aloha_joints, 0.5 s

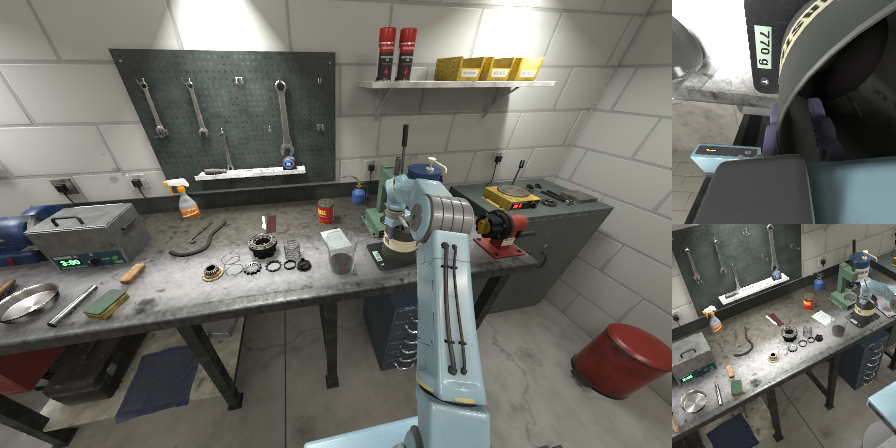R joints 20 46 10 65 -31 83 -55, 674 -165 139, 0 0 -100, 35 -94 0, 25. Torso joints 524. Base. Camera 27 169 651, 82 -15 -55, -18 -98 0
[0.348, 0.810, 0.173, 1.126, -0.546, 1.440, -0.954, 0.35, 0.524, 0.000, 0.000, 0.000]

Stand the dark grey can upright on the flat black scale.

[0.336, 0.780, 0.170, 1.112, -0.559, 1.496, -0.970, 0.35, 0.524, 0.000, 0.000, 0.000]
